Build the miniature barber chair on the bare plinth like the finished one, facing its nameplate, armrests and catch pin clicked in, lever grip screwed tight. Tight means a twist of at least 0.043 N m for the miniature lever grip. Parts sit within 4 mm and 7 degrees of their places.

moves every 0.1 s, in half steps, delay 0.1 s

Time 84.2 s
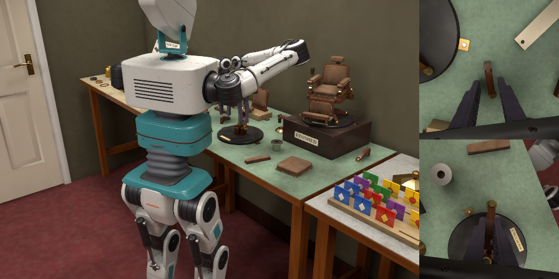C524 R540667663506598483401505490013e584580620 L520681737500600499416500554032e450608709

R529564427472468499500
R527572436474470499500
R522574447480476499500
R512556471489488501500
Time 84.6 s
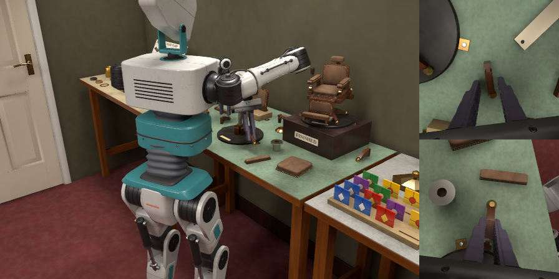C524 R546682648513593466406501466013e585587621 L520681737500600500416500554032e450609709

R502532491497496500500
R500512500
hold
R500500500
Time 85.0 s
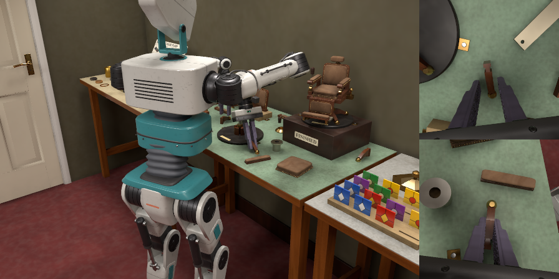C524 R547688645515592463407500463013e585592623 L520681737500600499416500554032e450609709

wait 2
R500504500
R500508500
R500510500
R499510502
